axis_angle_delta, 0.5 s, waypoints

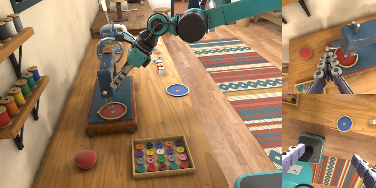R 487 -258 347, 0 0 -100, 0 -100 0, 116. L 857 -85 226, 64 -5 -77, -8 -100 0, 0. Camera 784 621 611, -2 -85 -53, -100 6 -7

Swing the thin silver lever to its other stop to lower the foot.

right position: 0.1 0.0 0.0; rotation: 0.98 -0.20 0.07 0.1
left position: 3.2 0.0 0.5; rotation: -0.26 -0.96 0.13 0.4
